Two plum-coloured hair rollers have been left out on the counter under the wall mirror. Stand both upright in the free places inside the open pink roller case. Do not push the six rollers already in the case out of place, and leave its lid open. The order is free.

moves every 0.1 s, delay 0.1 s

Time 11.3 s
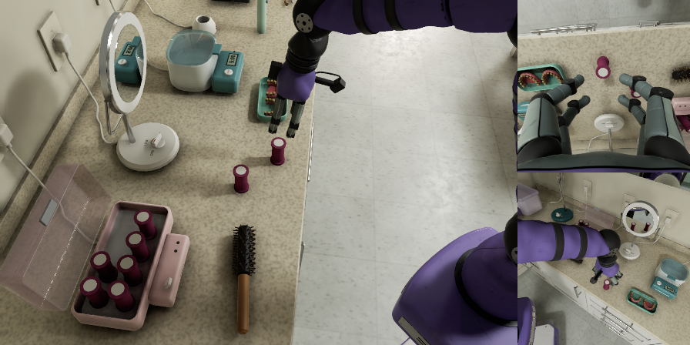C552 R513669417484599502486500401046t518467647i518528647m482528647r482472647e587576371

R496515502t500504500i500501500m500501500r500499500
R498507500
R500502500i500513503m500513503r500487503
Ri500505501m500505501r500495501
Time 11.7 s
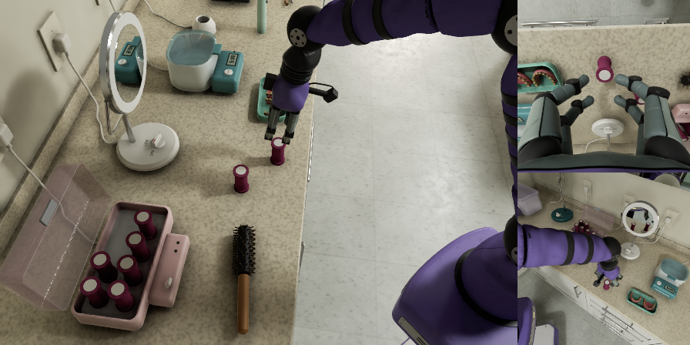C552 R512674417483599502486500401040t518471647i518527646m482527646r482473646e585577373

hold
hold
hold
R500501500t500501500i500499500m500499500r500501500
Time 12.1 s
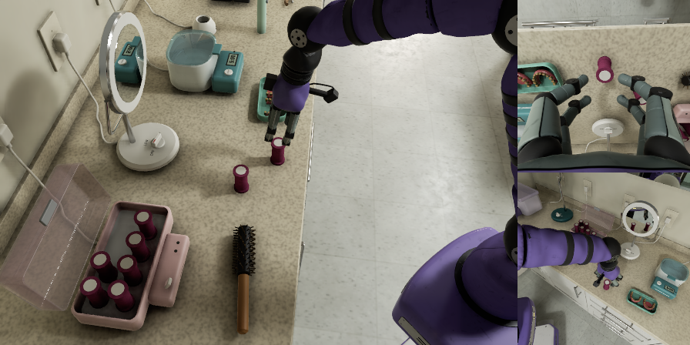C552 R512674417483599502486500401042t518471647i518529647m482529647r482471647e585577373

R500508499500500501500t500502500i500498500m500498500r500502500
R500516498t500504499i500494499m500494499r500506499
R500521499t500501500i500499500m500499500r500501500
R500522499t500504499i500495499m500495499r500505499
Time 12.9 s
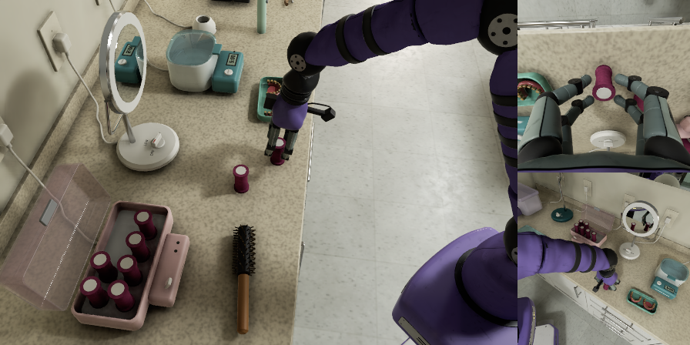C552 R512687417483598502486500401030t518476646i518522646m482522646r482478646e582580377

Rt500502500i500496499m500496499r500504499
Rt500499501i500501501m500501501r500499501
Rt500502500i500497500m500497500r500503500
Rt500501501i500500501m500500501r500500501
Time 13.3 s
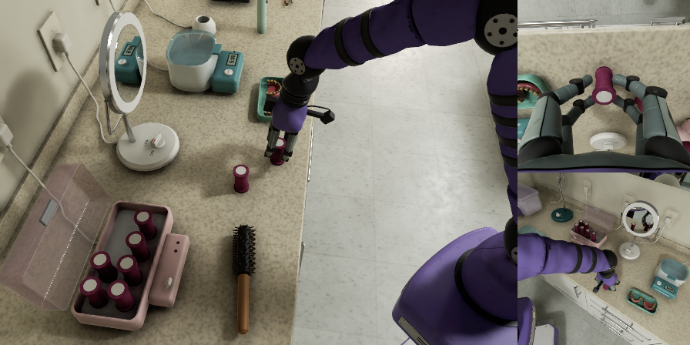C552 R512688417482598502486500401029t518476646i518521646m482521646r482479646e581580377

Rt500507500i500496500m500496500r500504500
R502500499t500510500i500496500m500496500r500504500
Rt500505500i500496500m500496500r500504500
R499500499t500504500i500496500m500496500r500504500
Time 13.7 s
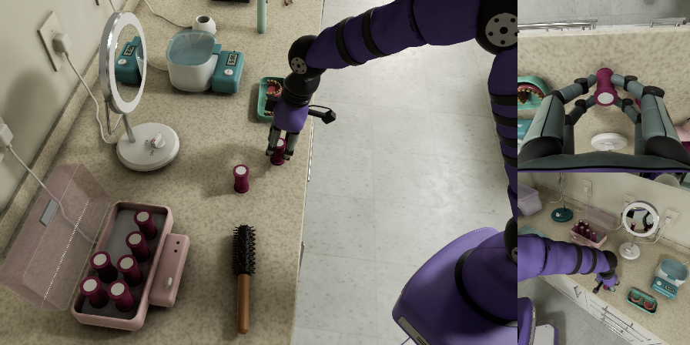C552 R513688417482598502485500401016t518485647i518517646m482517646r482483646e582580377

R498499499t500502500i500496500m500496500r500504500
R498499498t500503499i500497499m500497499r500503499
Rt500504499i500496499m500496499r500504499
Ri500496499m500496499r500504499
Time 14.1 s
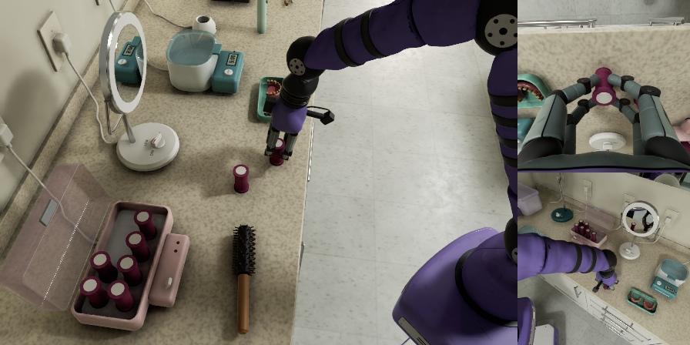C552 R511688416482598502487500401009t518488646i518513646m482513646r482487646e581580377

Rt500499500i500501500m500501500r500499500
Rt500501499i500497499m500498499r500502499
hold
hold
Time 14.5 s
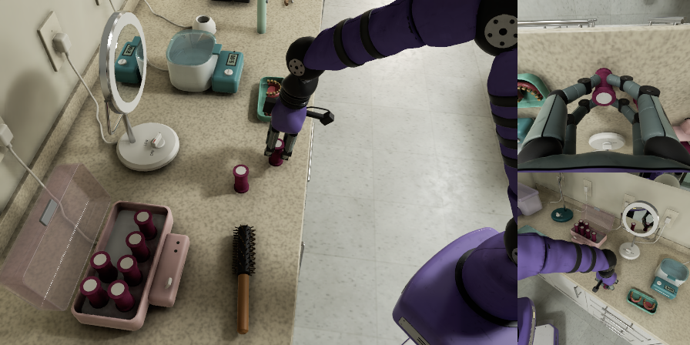C552 R511688416482598502487500401006t518489645i518511645m482511645r482489645e581580377

Rm500498500r500502500
Ri500499500
hold
hold
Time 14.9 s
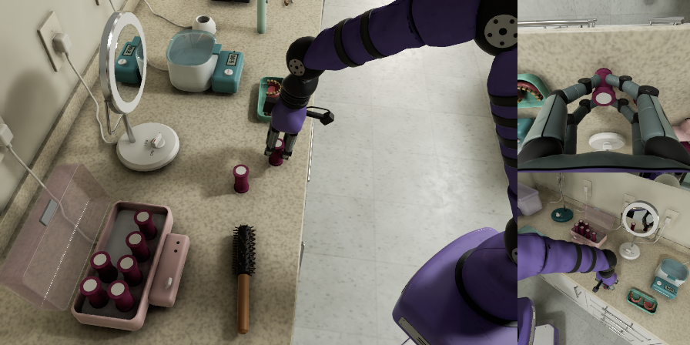C552 R511688416482598502486500401005t518489645i518511645m482511645r482489645e581580377

hold
hold
R503500504i500498499
R504500504t500501500
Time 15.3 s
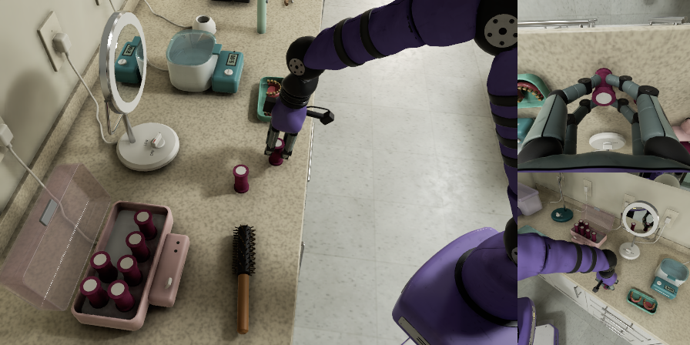C552 R512688417482598502486500401005t518489645i518511645m482511645r482489645e581580377

hold
Ri500499500
hold
R500499500
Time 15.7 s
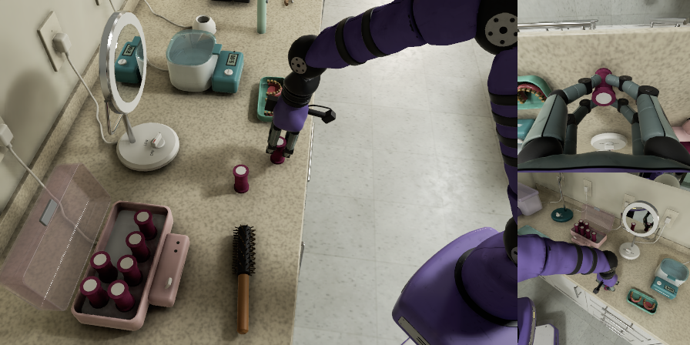C552 R512688417482598502486500401005t518490645i518511645m482511645r482489645e582580378

R500498500
R500493500e499492498
R500485500e499484498
R500478500m500498499e500479499
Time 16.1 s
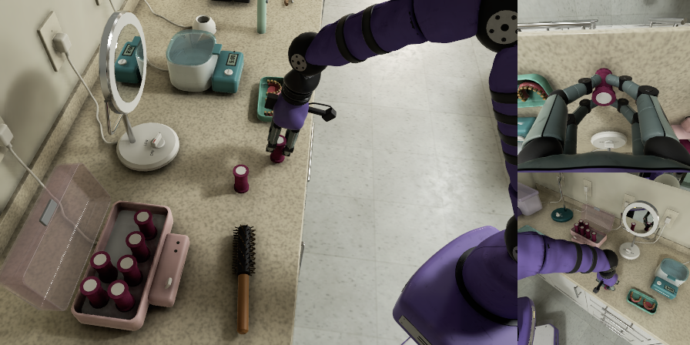C552 R512684417482598502486500401005t518490645i518511645m482511645r482489645e581577377

R500474500e502478499
R500475500e502478499
R500477500e501479499
R500480500e500480499
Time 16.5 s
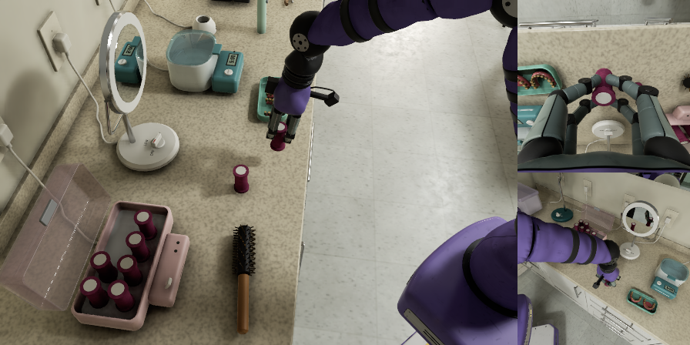C552 R512673417482598502486500401005t518490645i518511645m482510645r482489645e582567376

R500482500e500481500
R500481500e500481500
R501480500r500502499e501480500
R501480500e501480500
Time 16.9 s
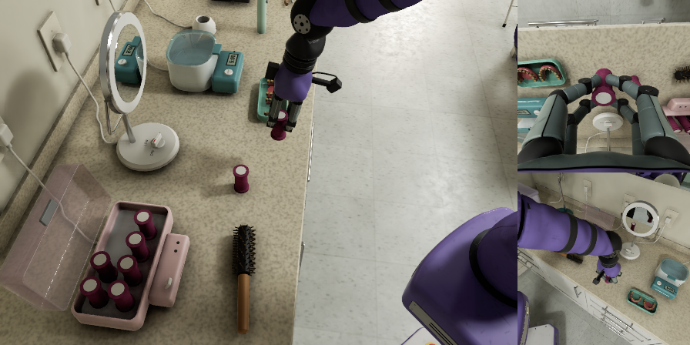C552 R512665417482598502486500401005t518490645i518511645m482510645r482489645e582559376

R500484500e499481501
R500490500e498485502
R500497500
Ri500498499
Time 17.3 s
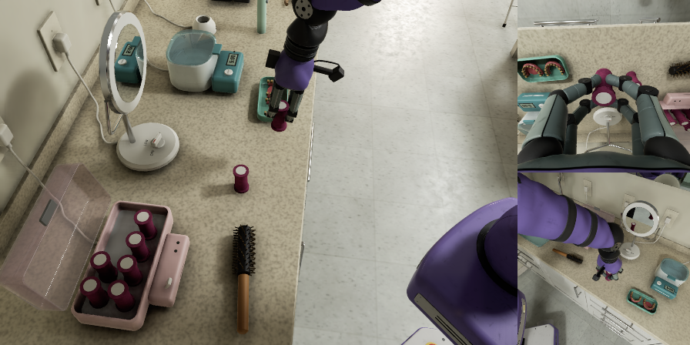C552 R512660417482598502486500401005t518490645i518511645m482510645r482490645e581553377

hold
hold
hold
R493499494
